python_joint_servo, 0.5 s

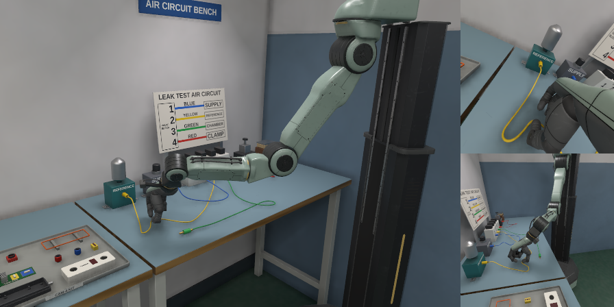R joints -6 28 66 -34 -80 82, 731 -35 837, 13 5 -99, 32 -95 -1, 12, tips 22 34 129, 23 79 131, 8 53 89, -14 49 80. Torso joints 702. Base. Camera 616 1113 1413, -13 -95 -28, -99 12 3
arm.servo_j([-0.111, 0.489, 1.155, -0.602, -1.397, 1.434])
arm.gripper.move(0.012)
arm.move_thumb(0.022, 0.034, 0.129)
arm.move_index(0.023, 0.079, 0.131)
arm.move_middle(0.008, 0.053, 0.089)
arm.move_ring(-0.014, 0.049, 0.080)
torso.move(0.702)
base.move(0.000, 0.000, 0.000)

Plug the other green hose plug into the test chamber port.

arm.servo_j([-0.152, 0.268, 1.616, -0.491, -1.589, 1.245])
arm.gripper.move(0.013)
arm.move_middle(0.008, 0.053, 0.090)
